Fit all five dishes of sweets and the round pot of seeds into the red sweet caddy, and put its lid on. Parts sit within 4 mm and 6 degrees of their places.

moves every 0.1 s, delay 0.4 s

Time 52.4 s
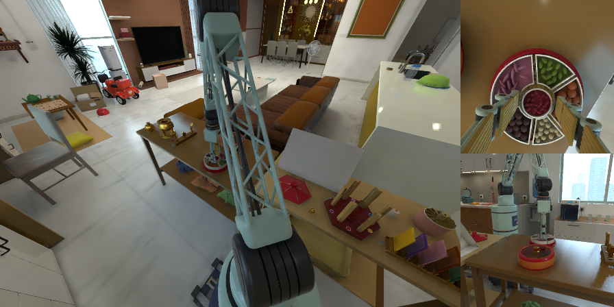C540 R474682459500600500473500404073e490497398

R501491503
R505482509
R509476517
R514473528
R518476536500500500475
R522483543
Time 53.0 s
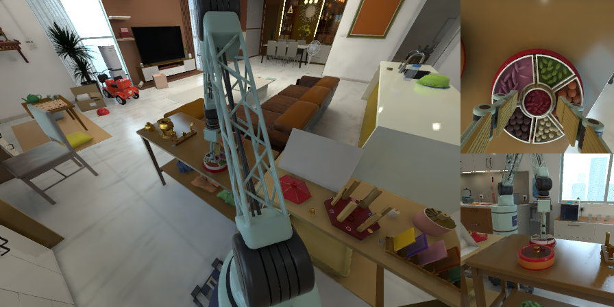C540 R474680459500600500473500404073e491496398

R524491545
R524498547
R524500548
R524501547
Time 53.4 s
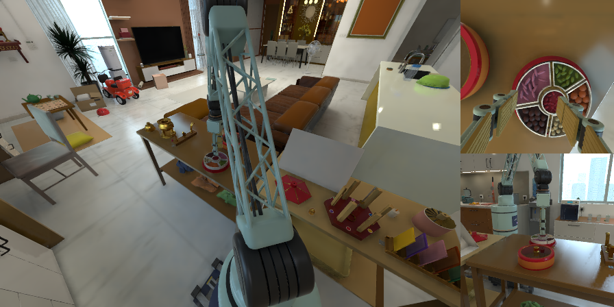C540 R481669472500600500473500404073e498495398

R525501548
R524501547
R524501546
R521502541
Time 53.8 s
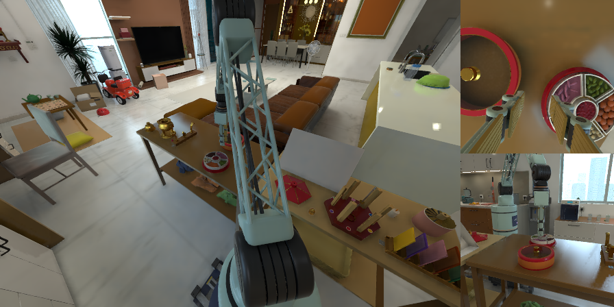C540 R489667488500600498473498404048e503502405

R517502534
R512501524
R507501515
R503501506
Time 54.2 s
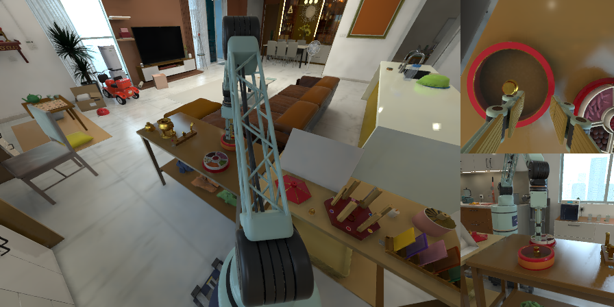C540 R499667508500600498473498404048e509513414

hold
R500499500
hold
R500501501
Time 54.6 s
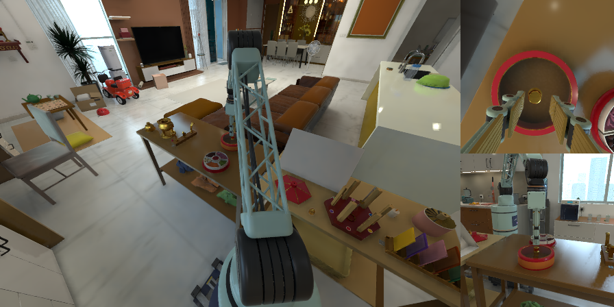C540 R505667518500600498473498404048e512521419

R499506500
R499512500
R500517500
R500519500
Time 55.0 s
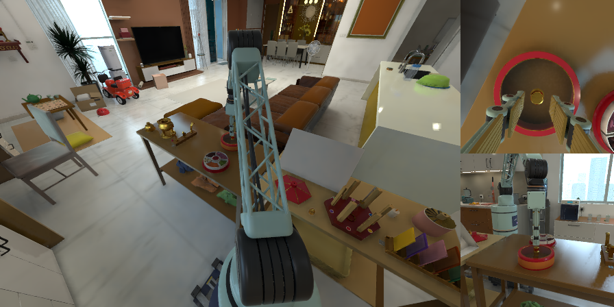C540 R505667519500600500473500404048e512520419

R500518500
R500515500500500500472
R500508500
R500503500
